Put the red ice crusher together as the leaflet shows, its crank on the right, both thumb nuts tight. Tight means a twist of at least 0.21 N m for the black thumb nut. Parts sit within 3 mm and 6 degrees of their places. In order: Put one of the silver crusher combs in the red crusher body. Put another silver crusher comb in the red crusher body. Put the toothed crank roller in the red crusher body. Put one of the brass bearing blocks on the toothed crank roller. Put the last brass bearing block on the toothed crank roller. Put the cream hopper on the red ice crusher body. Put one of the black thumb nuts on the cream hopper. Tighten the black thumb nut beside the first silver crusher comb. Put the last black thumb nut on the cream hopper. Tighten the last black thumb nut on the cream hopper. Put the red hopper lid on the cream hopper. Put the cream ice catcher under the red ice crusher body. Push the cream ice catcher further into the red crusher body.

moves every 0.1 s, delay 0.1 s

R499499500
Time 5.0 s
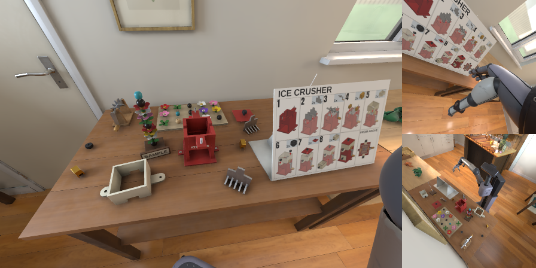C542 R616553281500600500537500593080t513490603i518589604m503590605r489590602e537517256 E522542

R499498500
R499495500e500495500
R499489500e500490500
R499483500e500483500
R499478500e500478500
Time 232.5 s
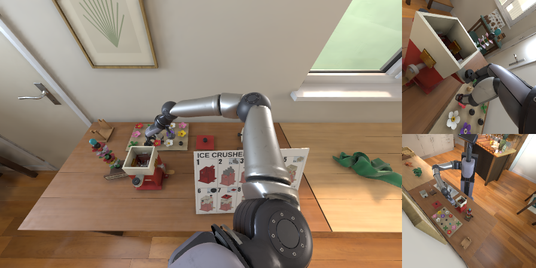C550 R447631345500600500400500490018t513515605i514557604m505536562r492534555e536564327 E465550

R492500488i500502501
R490500491i500504501
R488500494i499506501
R486500498i499508501
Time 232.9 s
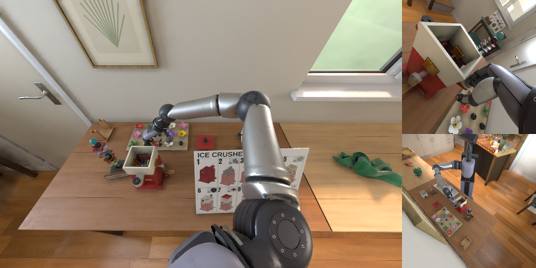C550 R444631342500600500401500490018t513516605i514556605m505536562r492534555e534562326 E465550

R485500502i498509501
R487499507i498509501
R490499511i498510501
R494499515i497510500
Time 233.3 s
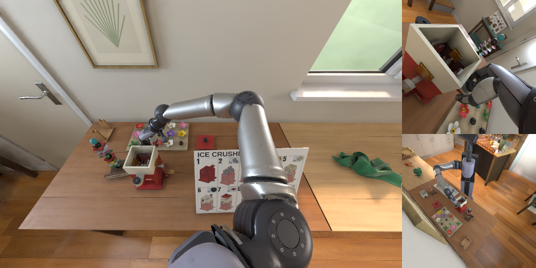C550 R441631343500600500401500489022t513516605i514564606m505536562r492534555e530563327 E465550

R498501517
R503500514
R507499510i499497500
R510499507i500496500e508507501
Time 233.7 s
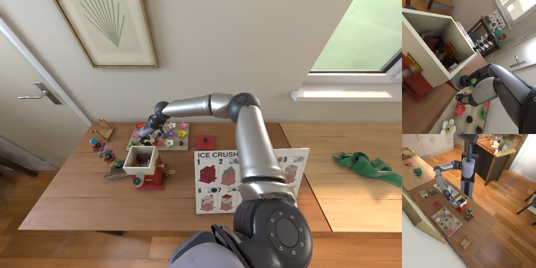C550 R441631347500600500401500490025t513516605i511571605m505536562r492534555e530565327 E465550

R512499504i501494500e512504500
R513500500i501492500
R514500496i502491500
R511500493i502489500
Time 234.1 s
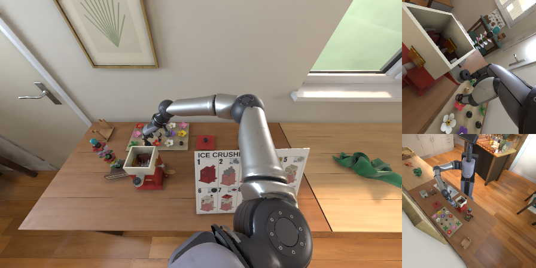C550 R445631349500600500400500491025t513515605i511571605m505536562r492534555e534565326 E465550

Ri503488499
Ri503489499
Ri502494499
hold
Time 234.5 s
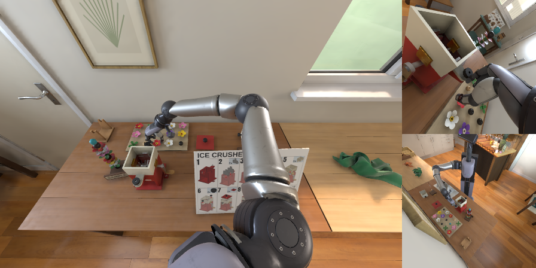C550 R446631348500600500400500491018t513515605i513557604m505536562r492534555e535565327 E465550

Ri501501501
Ri501503501
R500500495i500505501
R501500493i500506501
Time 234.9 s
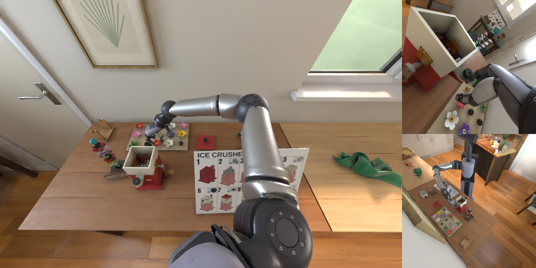C550 R446631348500600500400500491019t513516605i513558605m505536562r492534555e535565326 E465550

R501500491i500507501
R501501490i500507501
R500501489i500508501
R498501489i500509501
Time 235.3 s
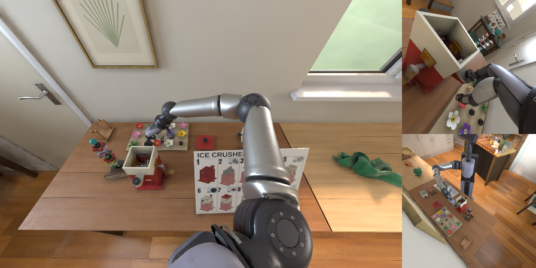C550 R447631345500600500400500490019t513516605i513559605m505536562r492534555e536564326 E465550

R497501489i500509501
R495500491i500510501
R493500492i500510500
R492500493i500510500
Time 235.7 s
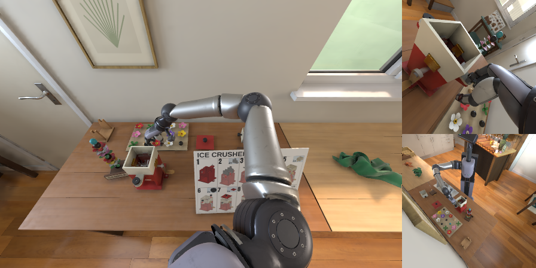C550 R446631343500600500400500490020t513516605i514561606m505536562r492534555e536564326 E465550

R491500494i499510500
R490500496i498511500
R490500498
R490500499
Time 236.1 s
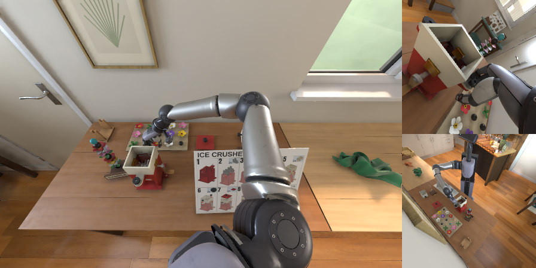C550 R444631342500600500401500490023t513516605i514566606m505536562r492534555e534563327 E465550

R491499500i498506499
R491499502i498504499
R491499503i498502500
R492499504i498500500
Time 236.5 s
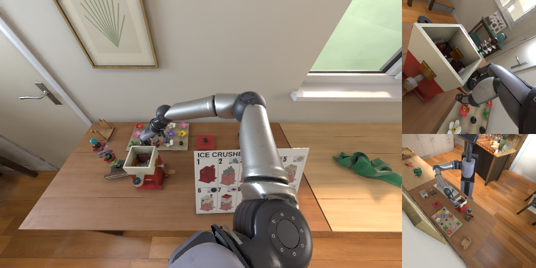C550 R442631342500600500401500490025t513515605i513570605m505536562r492534555e532563327 E465550

R493499505i498498500
R495499505i499497500
R496499507i499496500
R497499507i500495500
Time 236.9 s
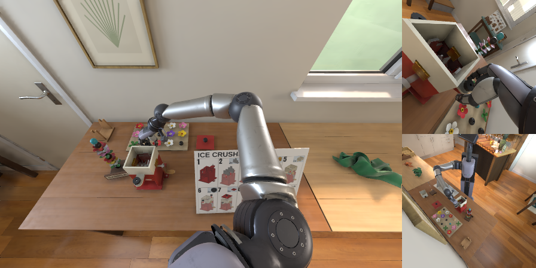C550 R441631344500600500401500490024t513515605i512569605m505536562r492534555e530564327 E465550

R499499508i500494500
R500500508i500494500
R502500508i500493500
R504500507i500492499
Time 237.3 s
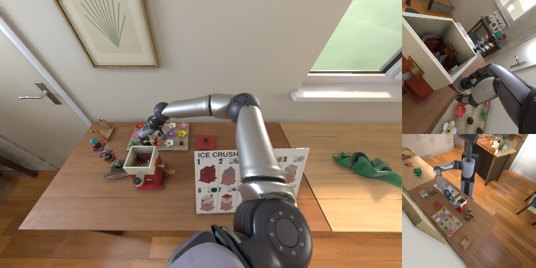C550 R440631346500600500401500490024t513515605i512568606m505536562r492534555e530565327 E465550

R505499506i500491499
R507499505
R508499504i501490499
R508499502i502489499
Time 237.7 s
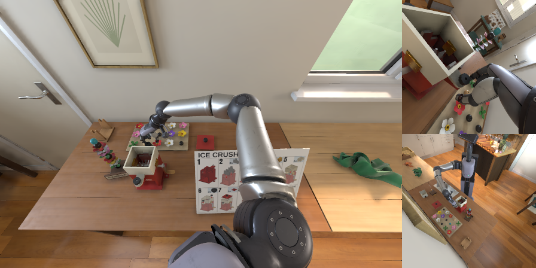C550 R442631348500600500401500490024t513515605i511567605m505536562r492534555e531565327 E465550

R509499500
R509499498i502489499
R509499496i502490499
R508499494i502495500
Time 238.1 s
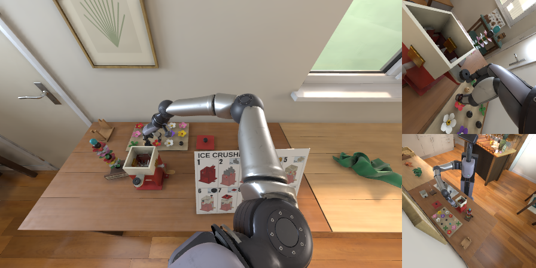C550 R444631349500600500400500490020t512515605i512560605m505536562r492534555e533565326 E465550

R506499493i502498500
R505499493
R504500493i500503500
R503500492i500505501
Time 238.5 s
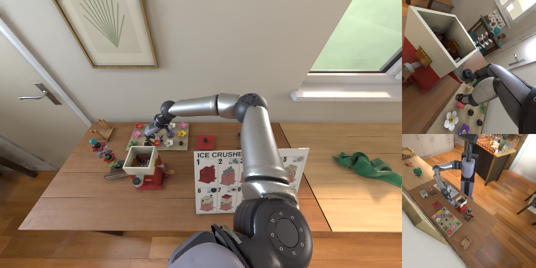C550 R446631347500600500400500490018t513516605i513557604m505536562r492534555e535565326 E465550

R503500491i500506501e505502500
R502500490i500507501
R500500490i500507501
R498500490i500507501
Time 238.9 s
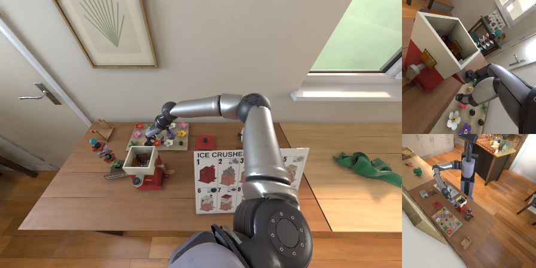C550 R447631345500600500400500490019t513516605i513559605m505536562r492534555e536565326 E465550

R496500490i500508500
R495500491
R493500492i499508500
R492500494i499509501
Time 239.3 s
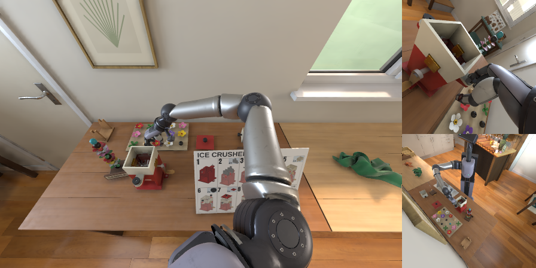C550 R446631343500600500401500490020t513516605i513561605m505536562r492534555e536564326 E465550

R491500495
R491500497i499509501
R490500499i499508500
R490499500
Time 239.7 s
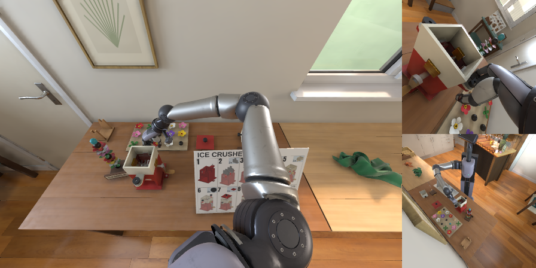C550 R444631342500600500401500490022t513516605i513565606m505536562r492534555e534563327 E465550

R491499501i498505499
R491499502
R491499504
R492499505i498501500
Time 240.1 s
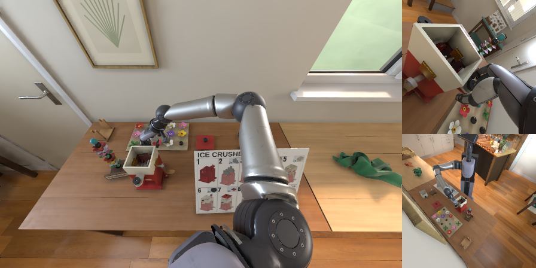C550 R442631342501600500401501490024t513515605i513568605m505536562r492534555e532564327 E465550

R494499506
R495499507i499498500
R496499507i499497500
R497499508i499496500
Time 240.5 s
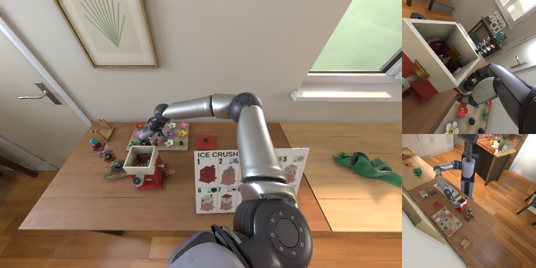C550 R440631344500600500401500490024t513515605i512569605m505536562r492534555e530564327 E465550

R499499508i500495500
R501499508i500494500
R503499508i500493500
R504499507
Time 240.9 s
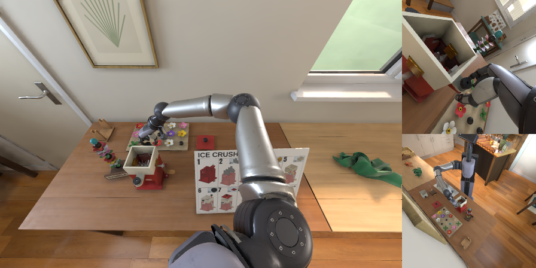C550 R440631346500600500401500490024t513515605i512569606m505536562r492534555e530565327 E465550

R506499506i500491499
R507500505i501490499
R508500504
R509499502i502489499
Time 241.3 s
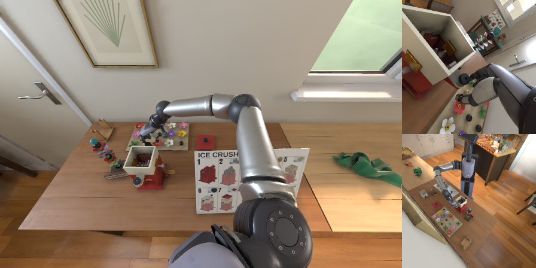C550 R442631348500600500400500490024t513515605i511567605m505536562r492534555e531566327 E465550

R509499500i502489499
R509499498i503488499
R509499495
R507498494i502494499
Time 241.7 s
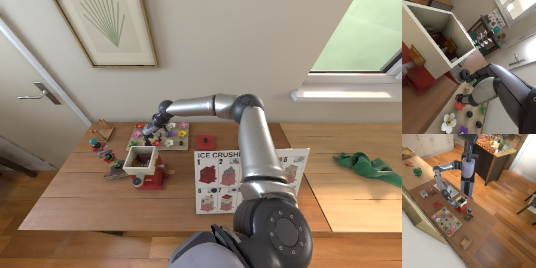C550 R444631349500600500400500490020t513515605i512560605m505536562r492534555e533565326 E465550

R506499493i502496499
R505499493i501500500
R504499493i500503501
R504500493i499505501
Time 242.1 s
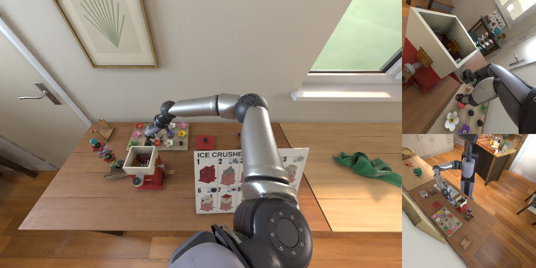C550 R446631347500600500400500490018t513516605i514556604m505536562r492534555e535565327 E465550

R503500492i499506501
R501500491i499507501
R499500490i500507501
R497499491i500508501
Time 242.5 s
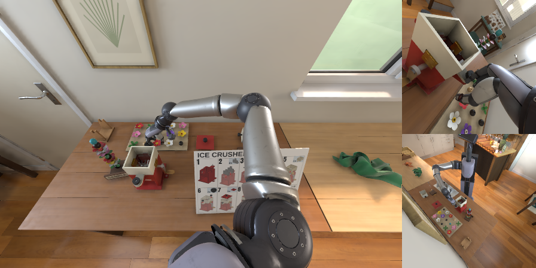C550 R447631345500600500400500490019t513516605i513559605m505536562r492534555e536564326 E465550

R496500492
R494500492i499509501
R493500493i499509500
R492500494i499509500
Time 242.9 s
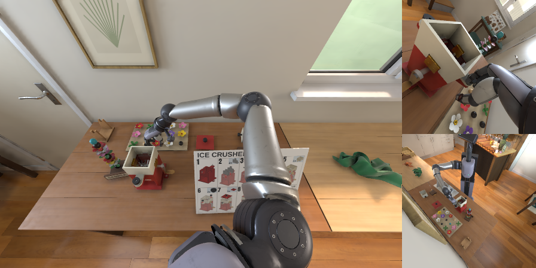C550 R446631342500600500401500490020t513516605i513561605m505536562r492534555e535563326 E465550

R491499496i499509500
R490499498i499510500e494503501
R490499499
R491499501
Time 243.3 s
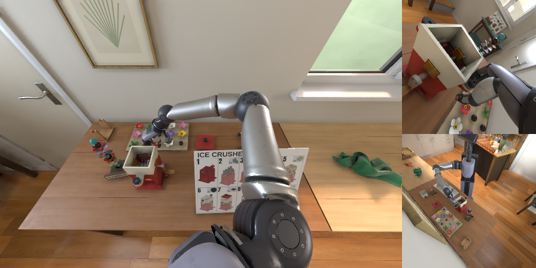C550 R444631341500600500401500490022t513516605i513565605m505536562r492534555e534564327 E465550

R491499502
R491499503i498504500
R491499504i498503500
R493499505i498501500
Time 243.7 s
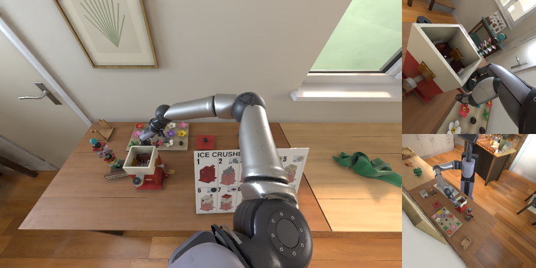C550 R442631342500600500401500490025t513515605i512570605m505536562r492534555e532564327 E465550

R495500505i499498500
R496499506i500496500
R497499507i500495500
R499499507i500494500
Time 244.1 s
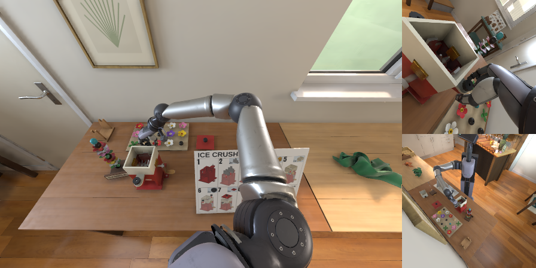C550 R440631344500600500401500490024t513515605i512569605m505536562r492534555e530565327 E465550

R500500507i500494500
R502500507i500493500
R503500507i500492500
R505500507i501492499
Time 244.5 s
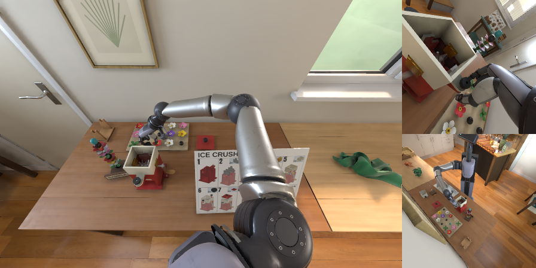C550 R440631347500600500401500490024t513515605i512568606m505536562r492534555e530566327 E465550

R507500506i501491499
R508500505i501490499
R509499503i501489499
R509499500i501488499
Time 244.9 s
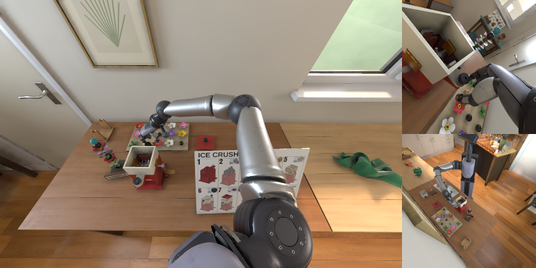C550 R442631348500600500400500490024t513515605i512568605m505536562r492534555e531566327 E465550

R510499499
R511499498i502486498
R511499497i503485498
R511500495i503484498
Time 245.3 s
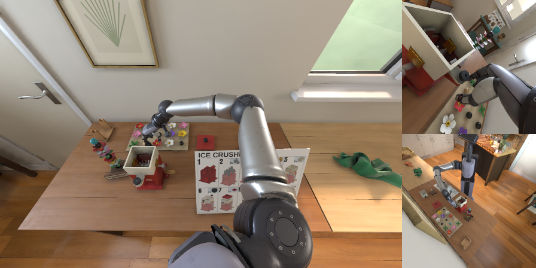C550 R444631349500600501400500491025t513515605i511569605m505536562r492534555e534565326 E465550

R501498498500500500500i504483498
Ri504482497
Ri504482497
Ri502493499
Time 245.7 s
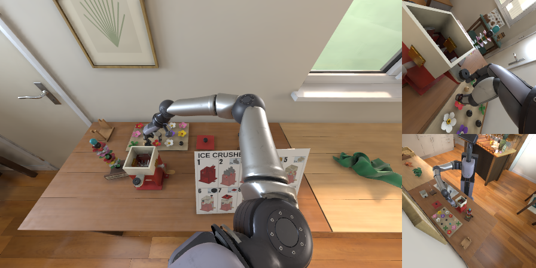C550 R444631349500600500400500491016t513515605i515552603m505536562r492534555e533565327 E465550

Ri499504502
Ri498510503
Ri498512502
R498495498500499500500i498514502
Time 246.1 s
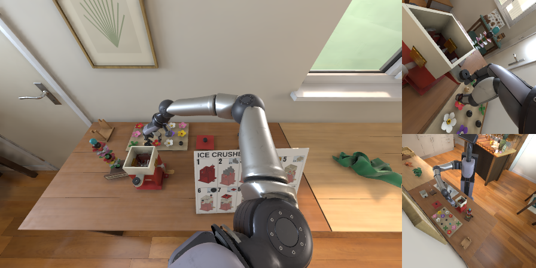C550 R444631349500600500400500491017t513516605i514554604m505536562r492534555e532565327 E465550

R496487496500497500500i498515501
R491485494500494500500i498515501
R487489490500490500500i499513500
R485495489500488500500i500505500
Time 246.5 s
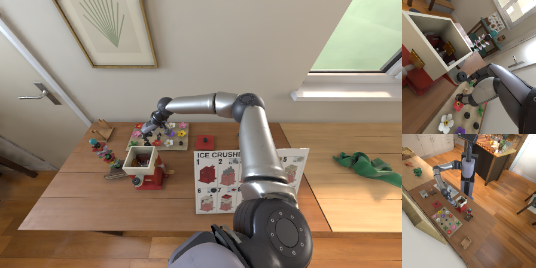C550 R442627347500600500401500483025t513516605i512570605m505536562r492534555e531565327 E465550

R485498490500486500500i501496500
R487505491500488500500i501494500
R490513493500491500500i501495500
R493516495500495500500
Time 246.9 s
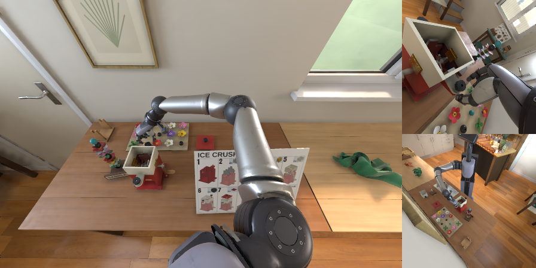C550 R438629345500600500404500471022t512515605i513565605m505536562r492534555e526567327 E465550

R496511497500497500500
Ri500499500
hold
hold
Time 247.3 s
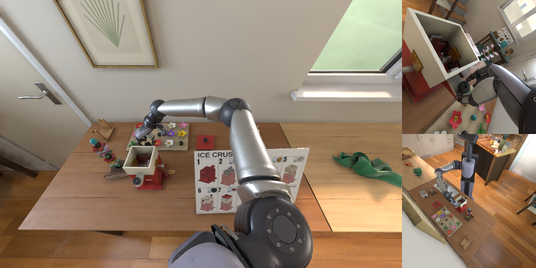C550 R437631345500600500405500469022t513515605i513564605m505536562r492534555e525569327 E465550

Rt500501500
R500501499t500505500i500495500
R500502499
Rt500505500i500495500
R500500498500501500500t500505500i500495500
R500499498500507500500t500505500i500495500
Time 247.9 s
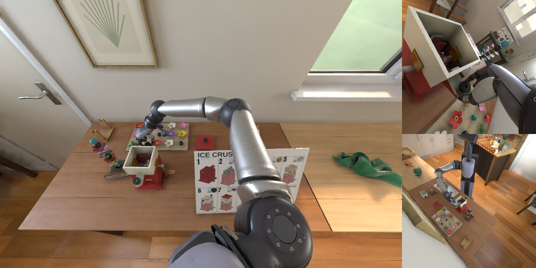C550 R437632345500600500405500469015t513520605i513559605m505536562r492534555e525569327 E465550

R500499498500513500500t500507499i500494499
R500499498500519500500t502521493i503480493m500500498r500500498
R500499498500521500500t505534484i506467484m500500497e505486499
R500499499500521500500t506537480i507464480r500500497
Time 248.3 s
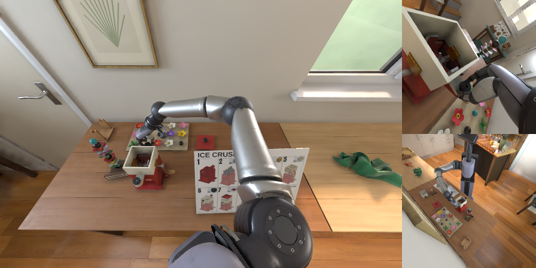C550 R437632345500600500401500483011t512523605i513557605m505536561r492534554e526566327 E465550

R499499499500521500500t506538480i507463480m500500497
R499499499501521500500m500500497r500500498
R499499499501522500500t508537481r500500498
R499499499500522500500t510537480m500500497r500500498
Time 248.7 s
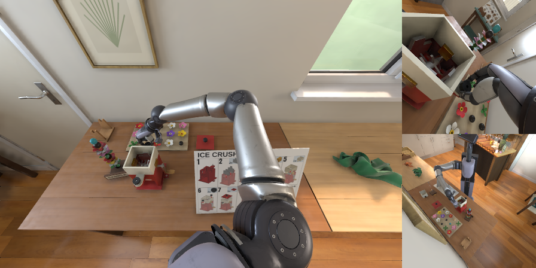C550 R437632345500600500401500510009t508524604i513556605m505536557r492534551e526558326 E465550

R499499500500522500500e483467489
R500499500500522500500t513538480i506465481m500500497r500500498
R500499500500521500500
R500499500500517500500
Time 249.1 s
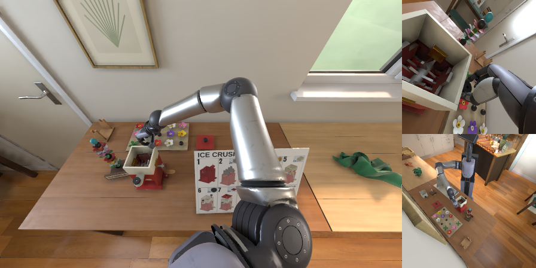C550 R437632344500600500405499531009t505524604i514555605m505537555r492534549e519547322 E465550

R500499500500513499500t516538480m500501499r500501498
R501499501500510499500
R501499501500509499500
R501499500500508500500t518538479m500501499r500501499e487489490
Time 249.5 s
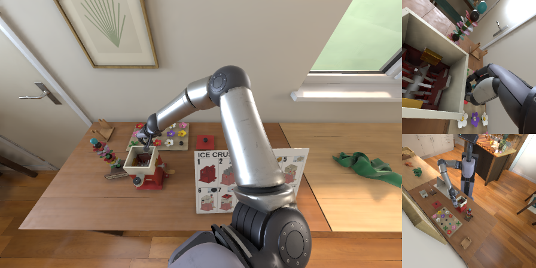C550 R437632345500600500410500544009t505524604i515555605m505537553r492535547e513541317 E465550

R501499500500508500500
R501499500500508500500
R501499500500508500500e493495495
R501499500500508500500t518538479
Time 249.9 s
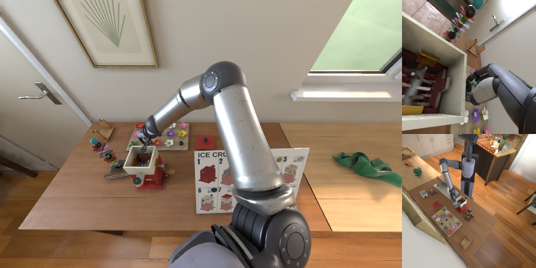C550 R437632345500600500414500551010t506524604i515555605m505538553r492536547e510539315 E465550

R501499500500508499500
R501499500500508499500t519539478i506466481
R501499499500508500500
hold
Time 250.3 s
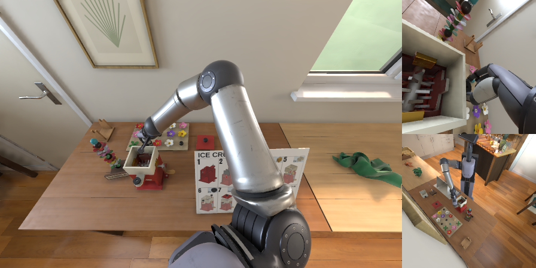C550 R437632345500600500419500558010t508524604i514555605m505538552r492536547e510538315 E465550

R501499499500504500500
Rt517539478i507467482
R500499499500500500500
hold
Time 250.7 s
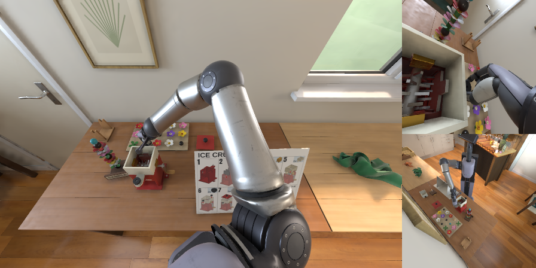C550 R437632345500600500420500561010t509523604i513555605m505538552r492536547e510539315 E465550

hold
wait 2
Rt514534484i505472487
Rt507514497i501489497
Rt500499500i500501500
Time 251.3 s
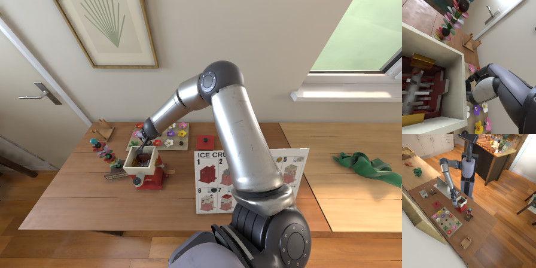C550 R437632345499600500420500560011t509523604i513556605m505538552r492536547e510539315 E465550

Rt500498500i500502500
Rt501497500i500503500
Rt501496500i500503500
Rt503490500i500509500m500499504r500499503
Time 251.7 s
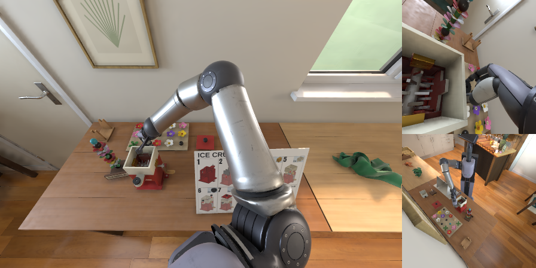C550 R437632345500600500420500560017t510519604i513560605m505538553r492536547e510539315 E465550

Rt502493500m500500505r500499504
Rt502496500i499504500m500500505r500500506
Rm500500505r500499505
R500498499m500499504r500499504
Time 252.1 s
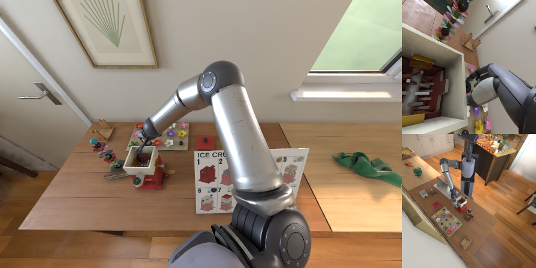C550 R437632345500600500420500561025t512513604i513566605m505538558r492535552e510539315 E465550

R501488499t501501500i500499500m500499504r500499503
R504477500500502500500
R518473506500507500500
R535478513500514500500m500500501
